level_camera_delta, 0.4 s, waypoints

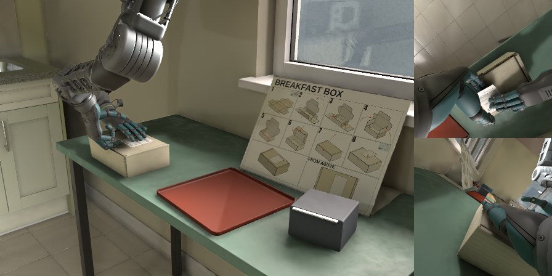R -262 508 1353, 27 93 -26, 60 -37 -71, 30, tips 55 104 75, 27 144 97, 4 154 102, -17 144 98. L -273 414 1241, 70 39 59, 27 -92 29, 68, tips 15 -2 125, 23 -88 125, 8 -80 126, -10 -40 66. Base. Camera 1330, 0 33 94, 100 0 0

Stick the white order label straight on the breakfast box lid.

R500500500500500500498t500500500i500499500m501495505r500497503 L500500500500500500528t500497500i501473493m507465493r500500500 B500500499
